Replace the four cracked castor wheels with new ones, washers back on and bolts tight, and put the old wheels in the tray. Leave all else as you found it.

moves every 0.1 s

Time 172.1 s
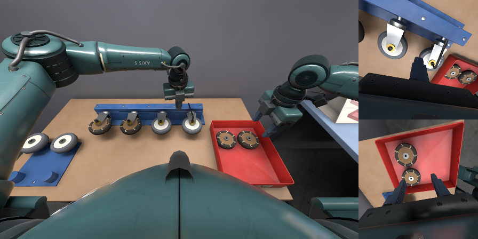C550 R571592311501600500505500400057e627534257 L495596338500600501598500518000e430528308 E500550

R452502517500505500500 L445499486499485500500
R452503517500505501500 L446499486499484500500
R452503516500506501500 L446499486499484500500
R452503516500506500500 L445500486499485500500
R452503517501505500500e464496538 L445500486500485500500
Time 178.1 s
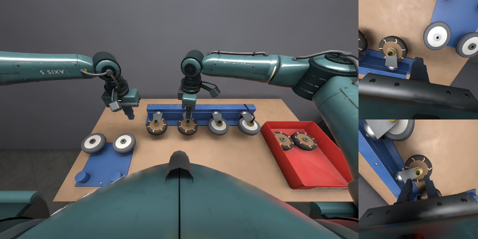C550 R509599333500600500482500402031e578536304 L449595326500600500400500501000e387524286 E500550

R499527501
R499525501
R500520500
R500515500
R500509500
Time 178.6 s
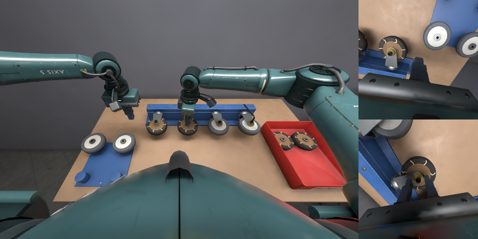C550 R509610333500600500482500402031e577542304 L449596326500600500400500501000e387524286 E500550

R500505500
hold
hold
R499500500500500500469
hold
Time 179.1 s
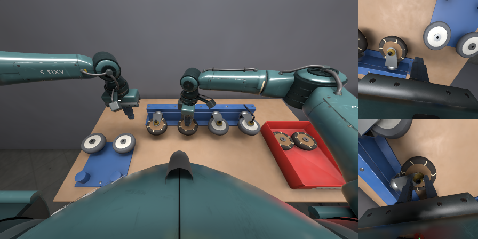C550 R508611333500600500482500402024e577543304 L449596326500600500400500501000e387524286 E500550

hold
hold
hold
hold
R501500500500496500500
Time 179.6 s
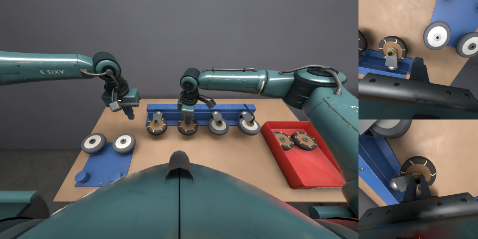C550 R508611333500600500482500402012e577543304 L449596326500600500400500501000e387524286 E500550

R501500500500477500500
R501500500500456500500e501495500
R501500500500446500500
R500500501500445500500
R500500501500445500500
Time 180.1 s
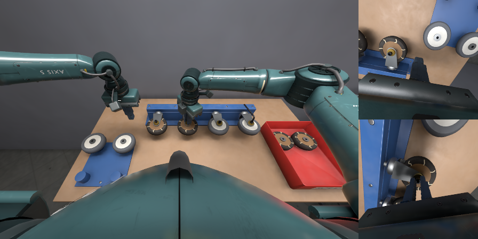C550 R508611333500600500563500422012e577542304 L449595326500600500400500501000e387524286 E500550

R500500501500445500500e500497500
R500500501500445500500
R500500502500445500500
R500500502500445500500e498497501
R499499501501448500500
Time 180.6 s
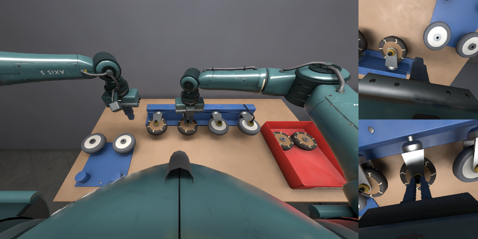C550 R509610333500600499599500513012e577541304 L449595326500600500400500501000e387524286 E500550

R499497501501467500500
R499496501500488501500
R499496501500498501500
hold
hold
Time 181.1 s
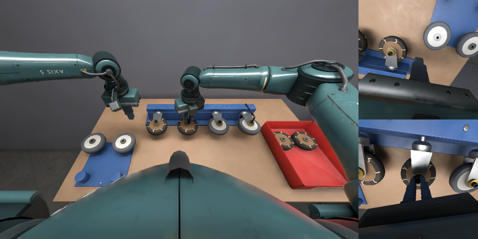C550 R509609333500600500595500533012e577540304 L449595326500600500400500501000e387524286 E500550

hold
hold
R500495500
R500490500
R500483500
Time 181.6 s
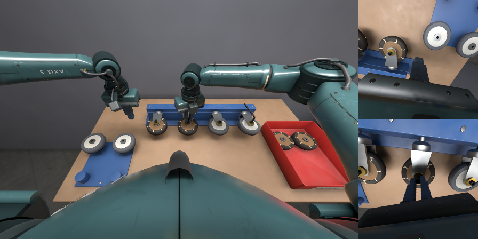C550 R509606333500600500595500532012e577539304 L449595326500600500400500501000e387524286 E500550

R500478500
R500476500
R502476499 L504501500500500500540
R514474498e513482495 L523503503500500500540
R527474497e525482490 L544506506500500500540
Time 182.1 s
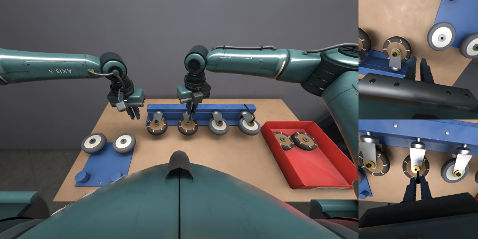C550 R513593332500600500595500532012e581532303 L456596327500600500400500501016e391524289 E500550

R539481496 L555508506500500500540
R546490495 L556508506500500500540
R548494495 L554508506500500500540
R548494495 L555508506500500500540
R548494495 L555508506500500500540
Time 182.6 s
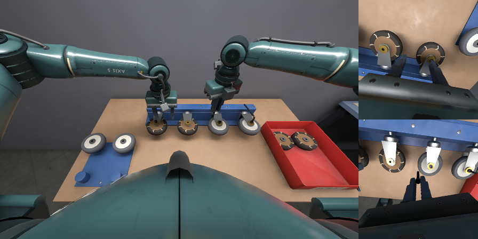C550 R537587329500600500595500532012e601530292 L486601330500600500400500501061e415526304 E500550

R549494495e533496472 L555508507500500500540
R548494494 L554508506500500499540e553507511
R547494494 L550507505501501499535
R548494495 L532505503
R545495495
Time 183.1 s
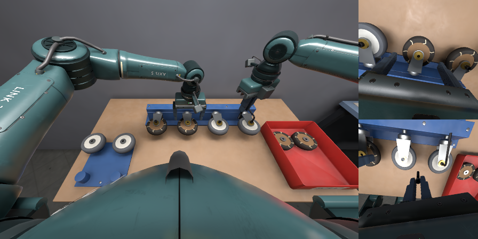C550 R564584326499600500595501532012e617530276 L509605332500600500400500502106e440530308 E500550

R527496497
R509498499
L499500501
hold
hold
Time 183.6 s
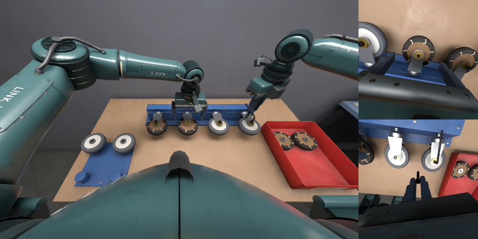C550 R568583326500600500595500532012e620530271 L509604332500600500400500502110e440530308 E500550

hold
hold
hold
hold
L500517499
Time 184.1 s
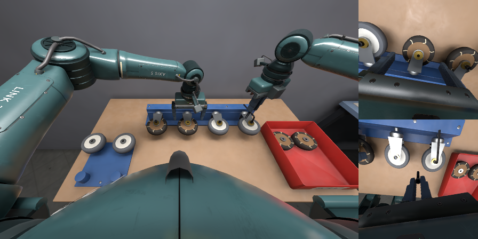C550 R568583326500600500595500532012e620530271 L509605333500600500400500502110e440530309 E500550

L500533498
L499537499
L500531500
L500519500500500500500
L500508500
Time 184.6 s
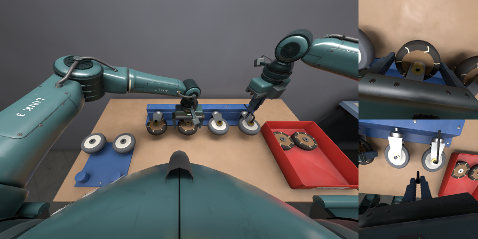C550 R568583326500600500595500532012e620530271 L508620332500600500400500502110e442539309 E500550

L500502500
hold
L500500500500500500476
hold
hold
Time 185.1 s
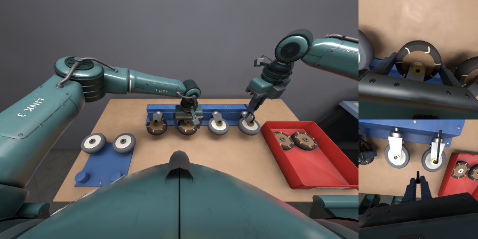C550 R568583326500600500595500532012e620530271 L508621332500600500400500502100e442539309 E500550

hold
hold
hold
hold
hold
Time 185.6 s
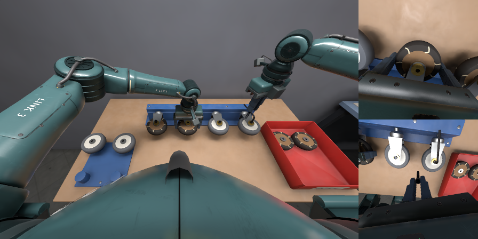C550 R568583326500600500595500532012e620530271 L508621332500600500400500502099e442539309 E500550

L500499494
L500499486
L500500478
L500500472
L500500469
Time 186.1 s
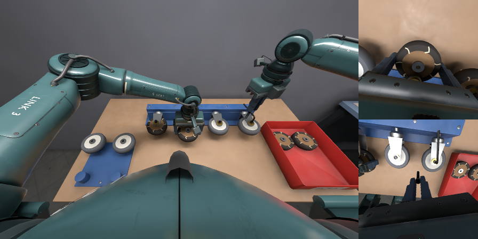C550 R568583326500600500595500532012e620530271 L508621321500600500400500502099e440538309 E500550

L499500468
L495504462
L490509458
L484517461
L479523467499500501500
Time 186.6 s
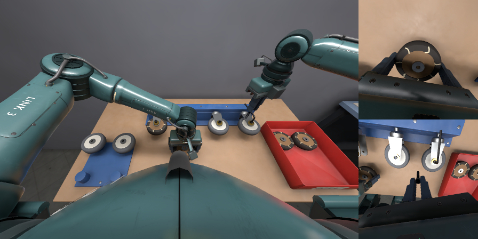C550 R568583326500600500595500532012e620530271 L503626301500600500400500502099e436538309 E500550

L480527474e493511499
L485527482e496512499
L492520491
L498512497500500500511
hold
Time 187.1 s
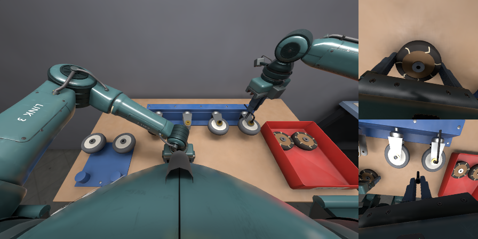C550 R568583326500600500595500532012e620530271 L497637294500600500400500502105e434543308 E500550

hold
hold
hold
L500500500
hold
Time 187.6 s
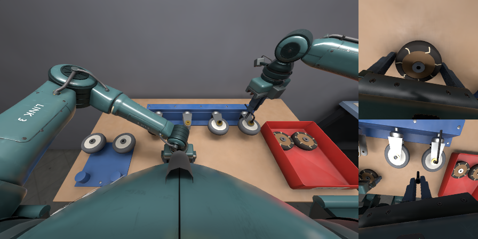C550 R568583326500600500595500532012e620530271 L498637295500600500400500502110e434544308 E500550

hold
L500498500
L500486500
L499471500
L492461502
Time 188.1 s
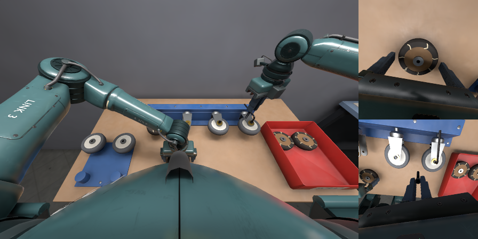C550 R568583326500600500595500532012e620530271 L497628295500600500400500502110e432540308 E500550

L483457504
L473460507e467468492
L465466510
L461471511
L458475511
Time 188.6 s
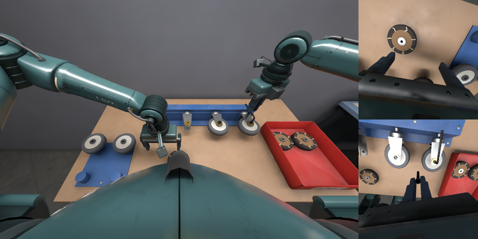C550 R568584326500600500595500532012e620531271 L480610300500600500400500502110e413526303 E500550

L455481512
L453488513
L451496514
L451502514e462502469
L452508514500499500500e468504470
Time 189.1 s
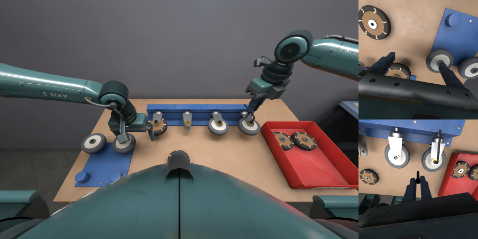C550 R568583326500600500595500532012e620530271 L454605307500600500400500502110e389523288 E500550

L452512514
L453516513
L457518512
L474512507
L491504502
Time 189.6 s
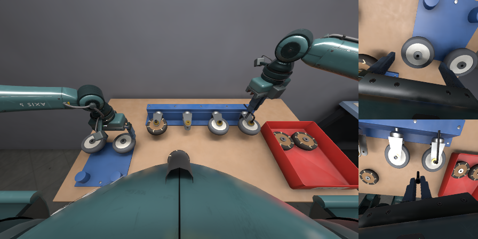C550 R568583326500600500595500532012e621530271 L434613313500600499400500501110e377528275 E500550

hold
hold
hold
hold
hold
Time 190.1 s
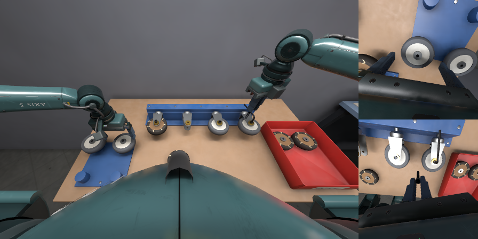C550 R568583326500600500595500532012e620530271 L434613313500600500400500501110e377528275 E500550

L501512500
L501524500e503515506
L500530500
L500529500
L500519500
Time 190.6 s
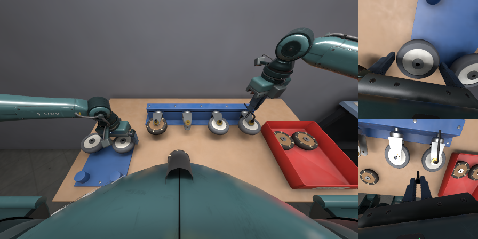C550 R568582326500600500595500532012e620530271 L435625312500600499400500501110e378534278 E500550

L500508500
L500502500
hold
hold
L500500500500500500476
hold
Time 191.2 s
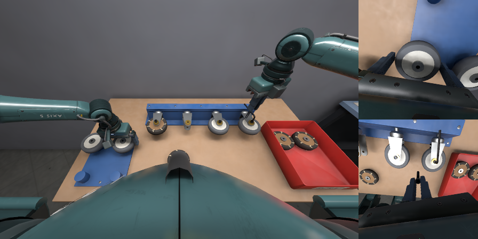C550 R568583326500600500595500532012e620530271 L435626312500600500400500501106e379535278 E500550

hold
hold
hold
hold
L500493500
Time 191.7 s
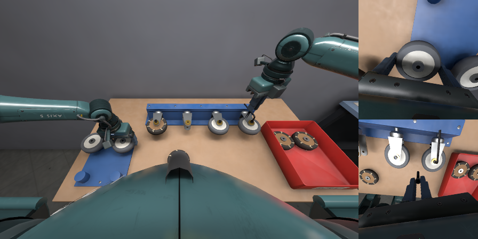C550 R568583326500600500595500532012e620530271 L435625312500600499400500501098e379534278 E500550

L500485500
L500477501
L503473500
L514467498
L527465496
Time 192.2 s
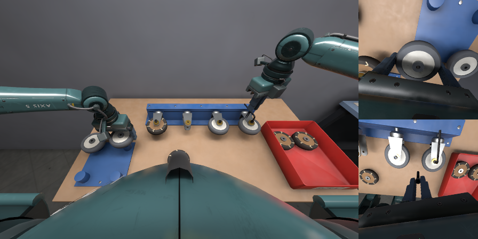C550 R568583326500600500595500532012e621530271 L439611312500600500400500501098e378530276 E500550

L540471495e520484523
L549480494e530484532
L553487494
L554491493
L554495492
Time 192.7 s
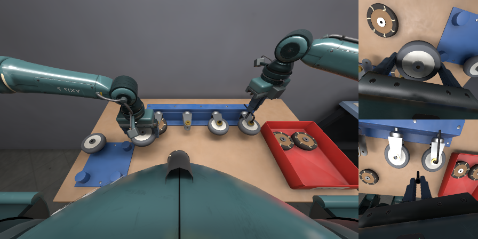C550 R568583326500600500595500532012e620530271 L466603309499600500400499501098e394524292 E500550

L554497493
L555499493
L553501494e551499522
L552507494
L549515494
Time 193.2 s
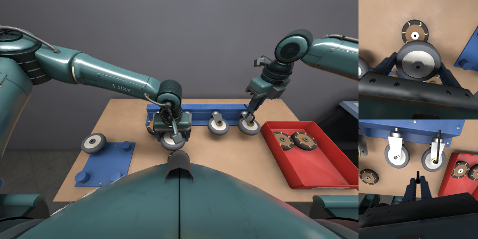C550 R568583326500600500595500532012e620530271 L495605305499600500400499501098e421525305 E500550

L541528496
L532537503
L521533520
L513522536
L505511538
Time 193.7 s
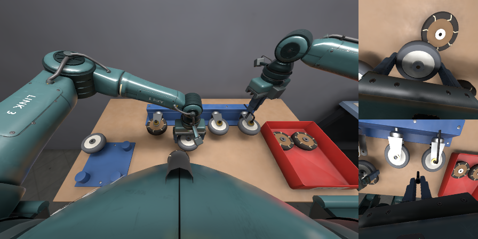C550 R568583326500600500595500532012e620530271 L508620314500600499400500501098e438536309 E500550

L500503529
L498499516
hold
hold
hold
L500500508
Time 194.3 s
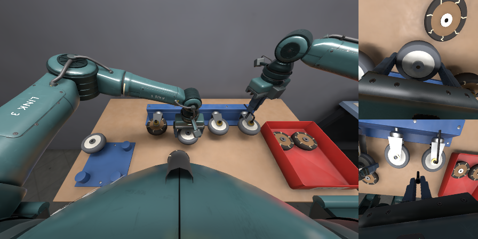C550 R568583326500600500595500532012e620530271 L508621319500600500400500501098e439538309 E500550

L500500515
L501499513
L501499507
L500499503
L500498502
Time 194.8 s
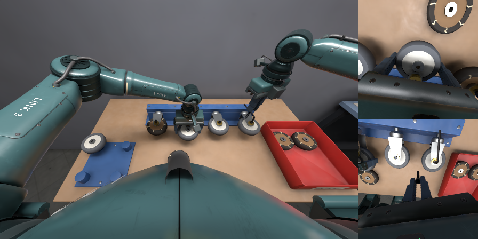C550 R568583326500600500595500532012e620530271 L508621325500600500400500501098e440539309 E500550

L500498503
L500499505
L500500510
L500500513
L500499514
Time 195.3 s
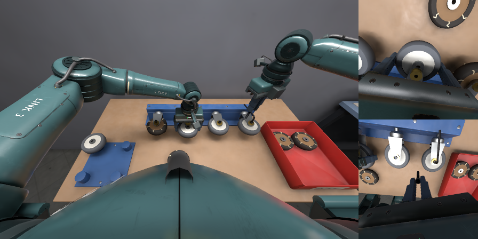C550 R568583326500600500595500532012e620530271 L508621329500600500400500501098e441539309 E500550

L500499512
hold
L500500502
hold
hold
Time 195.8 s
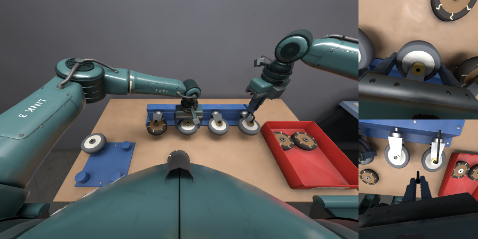C550 R568583326500600500595500532012e620530271 L509621332500600500400500501098e442540309 E500550

L500500499500501500512
hold
hold
hold
L499497501
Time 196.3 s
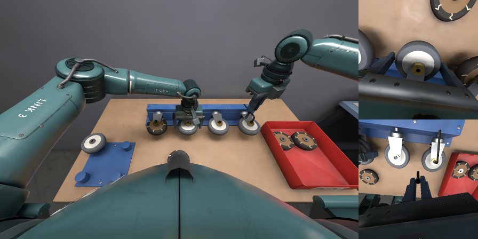C550 R568583326500600500595500532012e620530271 L509620332500600500400500502110e442540309 E500550

L500484500
R497500500 L499470499
R481503502 L492461499
R463507504 L481460499e477472497
R454508505 L465473498
